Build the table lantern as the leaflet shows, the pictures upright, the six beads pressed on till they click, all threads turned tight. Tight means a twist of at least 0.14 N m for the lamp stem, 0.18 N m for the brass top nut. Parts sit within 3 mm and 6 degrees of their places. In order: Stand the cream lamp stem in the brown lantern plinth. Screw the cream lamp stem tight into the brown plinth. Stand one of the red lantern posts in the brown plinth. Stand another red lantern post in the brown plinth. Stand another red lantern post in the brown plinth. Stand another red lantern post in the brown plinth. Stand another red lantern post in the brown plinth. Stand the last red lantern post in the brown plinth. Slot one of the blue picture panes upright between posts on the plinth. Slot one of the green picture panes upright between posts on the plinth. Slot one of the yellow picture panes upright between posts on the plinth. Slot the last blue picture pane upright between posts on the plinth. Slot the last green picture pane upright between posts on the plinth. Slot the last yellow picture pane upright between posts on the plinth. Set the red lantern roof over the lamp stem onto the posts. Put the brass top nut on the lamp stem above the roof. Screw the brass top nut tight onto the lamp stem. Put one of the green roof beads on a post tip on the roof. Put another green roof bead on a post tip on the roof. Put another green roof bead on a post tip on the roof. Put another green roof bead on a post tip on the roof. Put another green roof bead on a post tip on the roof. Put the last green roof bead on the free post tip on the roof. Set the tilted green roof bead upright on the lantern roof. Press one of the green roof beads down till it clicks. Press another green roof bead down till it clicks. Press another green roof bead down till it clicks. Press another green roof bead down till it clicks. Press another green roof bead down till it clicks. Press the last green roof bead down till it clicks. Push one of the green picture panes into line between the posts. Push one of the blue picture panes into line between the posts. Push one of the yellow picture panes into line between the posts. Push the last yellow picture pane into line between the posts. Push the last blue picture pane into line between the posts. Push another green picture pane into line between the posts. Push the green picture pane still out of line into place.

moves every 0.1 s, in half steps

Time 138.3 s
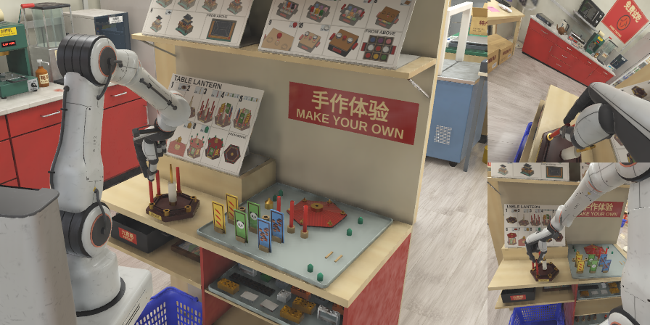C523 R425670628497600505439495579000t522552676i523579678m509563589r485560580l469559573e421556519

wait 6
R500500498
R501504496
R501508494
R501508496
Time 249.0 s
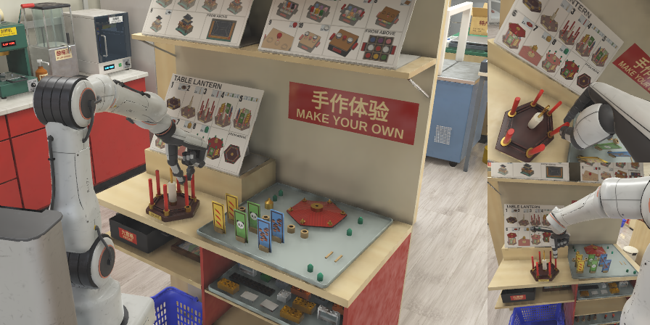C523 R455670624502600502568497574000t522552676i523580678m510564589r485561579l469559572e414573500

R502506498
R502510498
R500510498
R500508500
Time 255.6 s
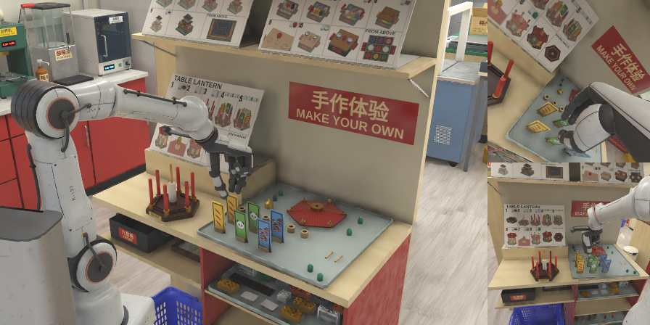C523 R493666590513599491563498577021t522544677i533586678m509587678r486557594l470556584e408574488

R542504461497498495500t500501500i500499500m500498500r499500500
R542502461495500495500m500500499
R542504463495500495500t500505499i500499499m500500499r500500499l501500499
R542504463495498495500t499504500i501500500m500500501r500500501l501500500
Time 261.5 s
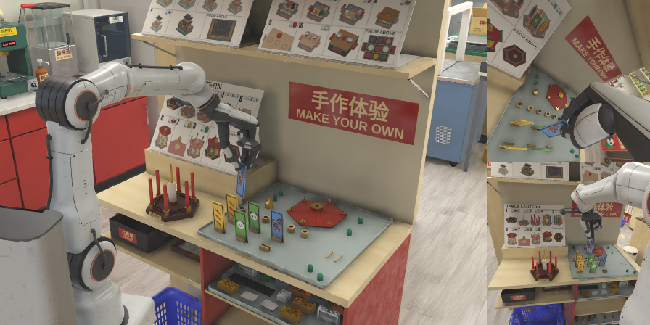C523 R499647599516596478587497549000t522554676i534576678m509575678r486560580l469559572e415573499

R440500582501534496500
R433500577500534498500
R429500572500534500500
R425500565500534500500
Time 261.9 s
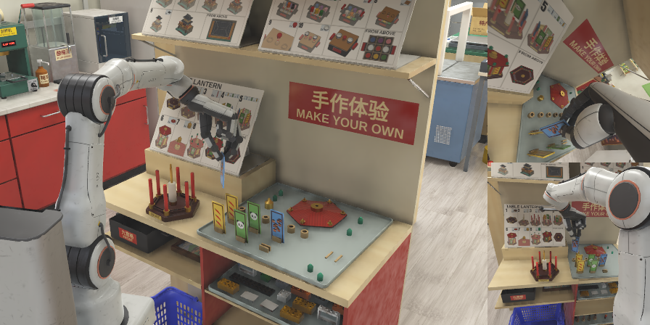C523 R484647616512596475597494524000t522554676i534576678m509575678r486560580l469559572e419576517

R419502562500534498500
R416506557500532498500
R419514552500532500500
R428536546500528502500
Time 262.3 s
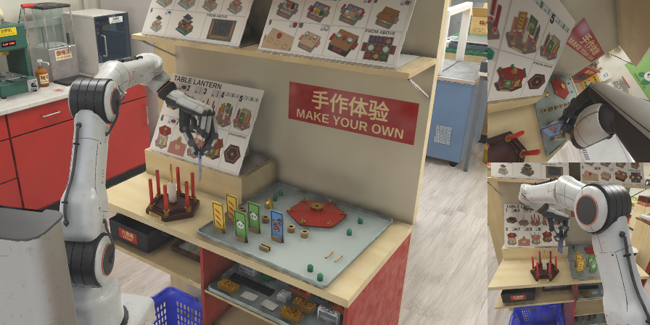C523 R465649629508596475600492499000t522554676i534576678m509575678r486560580l469559572e417583536

R440560538498524502500
R461576521498516502500
R482582507
R496566499
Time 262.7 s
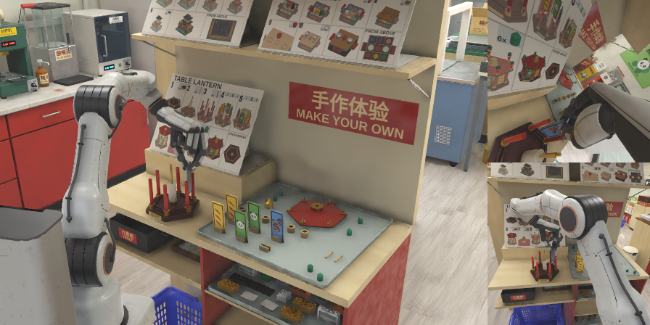C523 R457666634505596473599492489000t522554676i534576678m509575678r486560580l469559572e415591547

R503540496502500502500
R503520496
R500508498
hold
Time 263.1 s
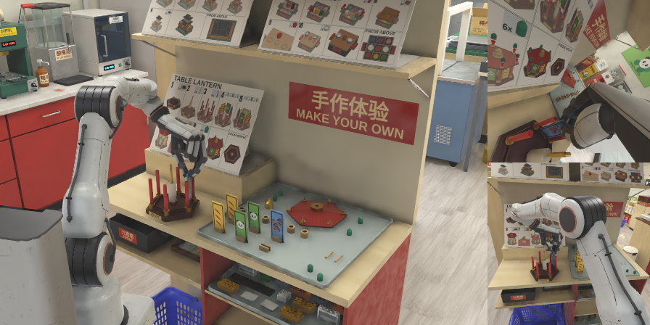C523 R458671634504596473599492489000t522554676i534576678m509575678r486560580l469559572e415591548

hold
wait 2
R503498496
R503498494
hold
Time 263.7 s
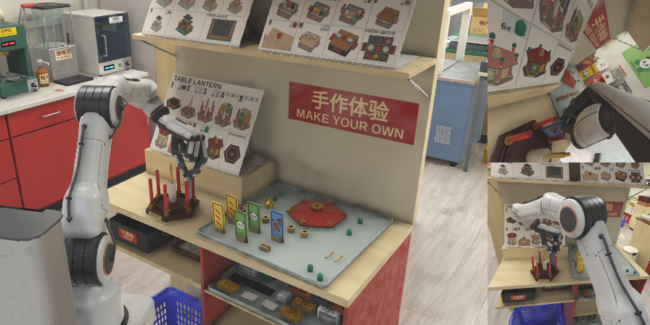C523 R458670633504596473599493489000t522554676i534576678m509575678r486560580l469559572e416591548

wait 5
R502498498
R504500499502500502500
R504504499
R502506498t500507499m499495498r499501499
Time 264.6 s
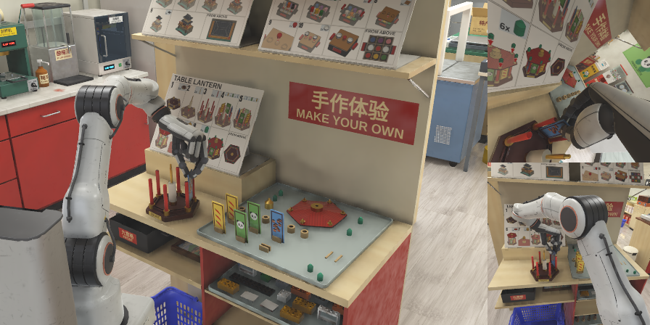C523 R458671634503597474599494489000t522554676i534576678m509575678r486560580l469559572e416591548

R500510498
R500510498
R502508498502500502500
R503504496
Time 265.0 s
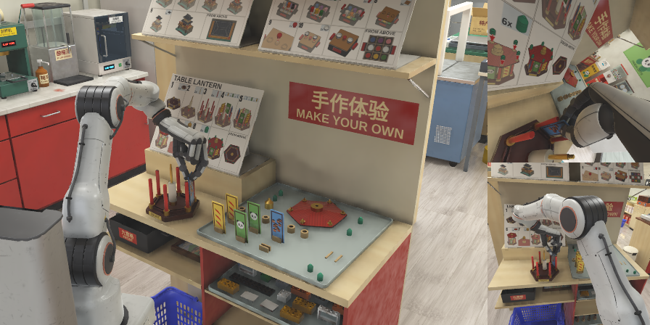C523 R458673634503597474599494489000t521554676i534576678m508575678r485561579l469559572e416591548

R498498498500500500500
hold
hold
hold
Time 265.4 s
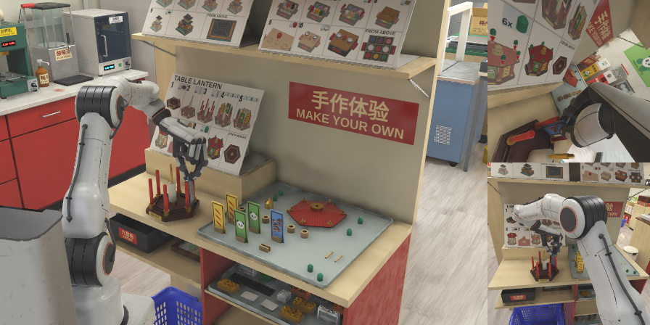C523 R458673634503597474599494489000t521554676i534576678m508575678r485561579l469559572e416591548

hold
hold
R500494498500500498500
R500488498
R500486498500500498500
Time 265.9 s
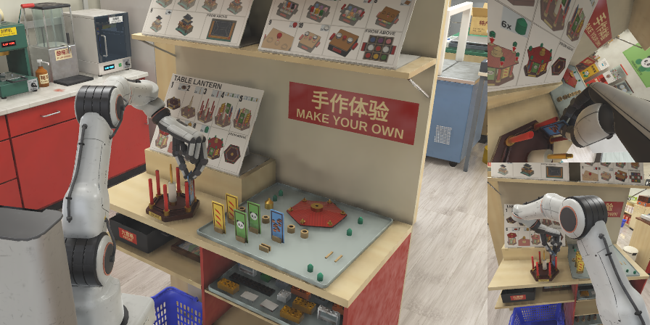C523 R458672634504597474599493489000t521554677i534576678m508575678r485561579l469559572e416591548

R500488498
R500492498
hold
hold
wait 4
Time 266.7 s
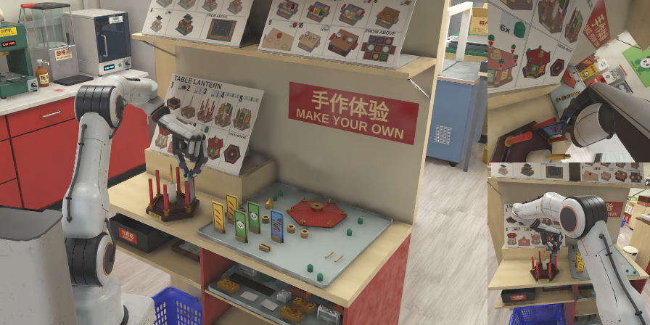C523 R458670634504597474599493489000t521554677i534576678m508575678r485561579l469559572e416591548

hold
R501500496500502502500
hold
R502500498501500504500
R502498498501500504500
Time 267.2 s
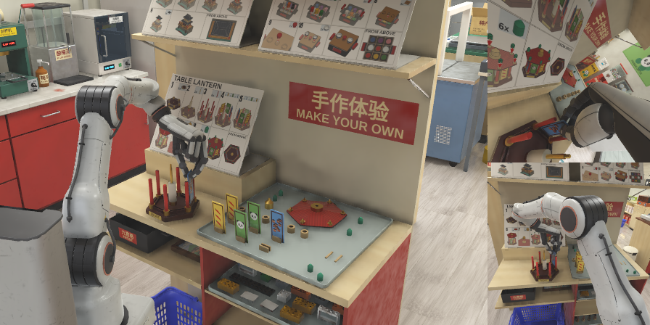C523 R458671634502597474599495488000t521554677i534576678m508575678r485561579l469559572e416591548

R503498496501500504500
R502500498501500504500
R502500498501502504500
hold
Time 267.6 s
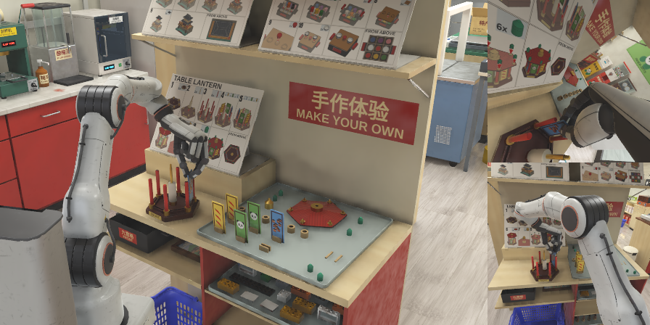C523 R458671634499597475599498488000t521554677i534576678m508575678r485561579l469559572e417591548

R501498496501500504500
R501500496t501508497m500496498r500501500
R503504496
R500510498
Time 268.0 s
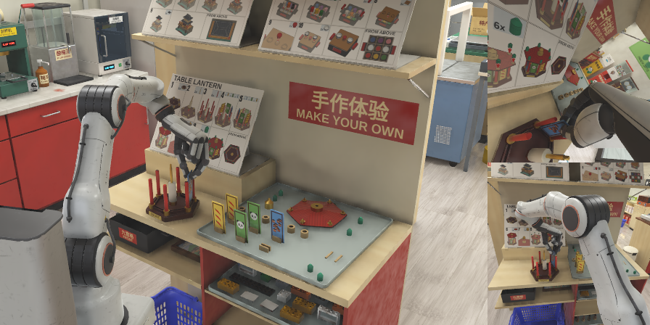C523 R459672633497597475599500488000t521554676i534576678m508575678r485561579l469559572e417591547

R500510498
R502508498500500502500
R502504498
R505502497501500504500
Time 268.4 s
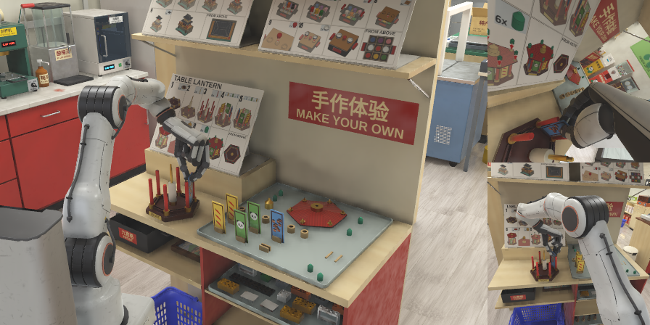C523 R459674634496597475599501488000t521554676i534576678m509575678r485561579l469559572e418591548

R505502497
R507502497501500504500
R505504497501500504500
R505504497
